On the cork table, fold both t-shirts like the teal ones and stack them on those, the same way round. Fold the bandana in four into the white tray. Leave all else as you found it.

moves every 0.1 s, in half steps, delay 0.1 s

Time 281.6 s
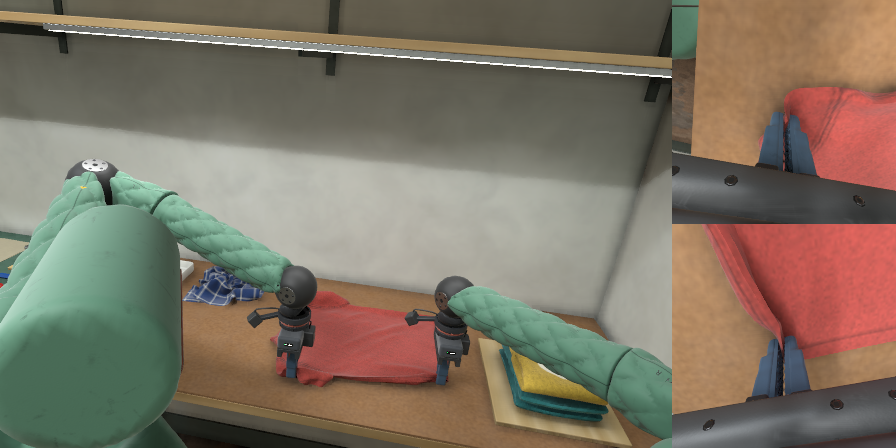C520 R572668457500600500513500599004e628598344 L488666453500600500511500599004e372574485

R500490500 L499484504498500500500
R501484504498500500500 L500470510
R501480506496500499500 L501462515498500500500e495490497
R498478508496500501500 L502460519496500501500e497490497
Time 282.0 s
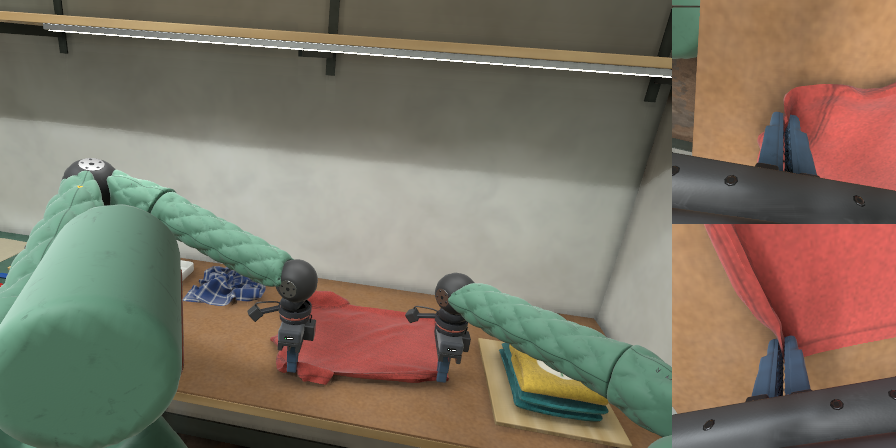C520 R573666458500600499513501599004e627597344 L488662455500600499511501599004e370573485

R498478510494500501500 L503460521494500501500e494498499
R500480510492500500500 L502462525492500500500e492504500
R501482513490500500500 L501466529489500502500e496506501
R501482513489500502500 L503468531489500502500
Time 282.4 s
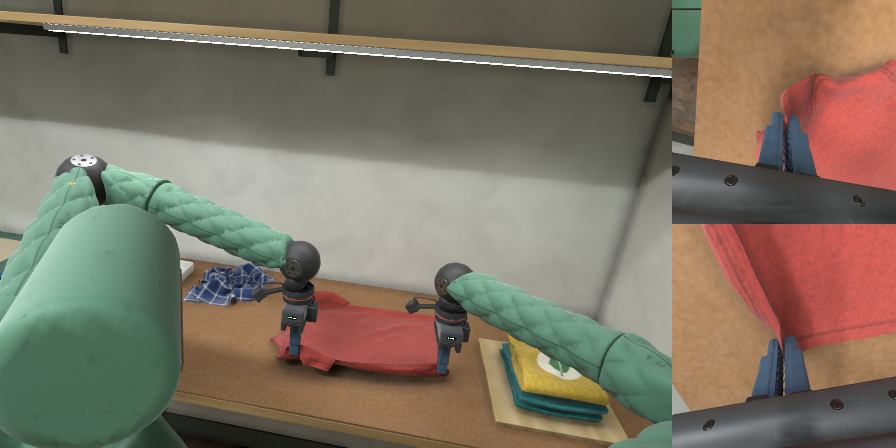C520 R573662460500600494513506599004e626595348 L489655460500600494511506599004e368571483

R501484515489500502500 L503472531489500502500
R503482515487500501500 L502472535487500501500
R501486515485500501500 L503476538485500501500
R500488516485500501500 L503480538485500501500
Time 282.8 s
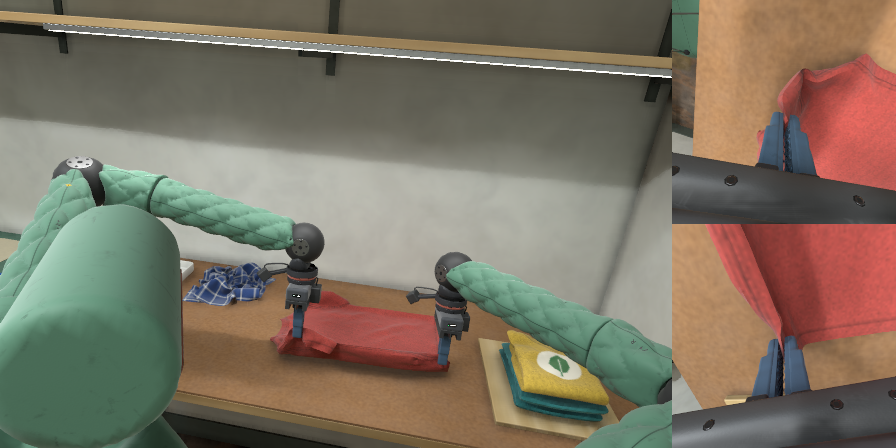C520 R573659463499599485513515598004e623594354 L490649468498599485511515598004e366572483

R502490517485500501500 L503486538485500501500e515512508
R500490516485500501500 L505488538485500503500
R502492517485500501500 L505492540485500503500
R502494517485500503500 L503498540485500503500
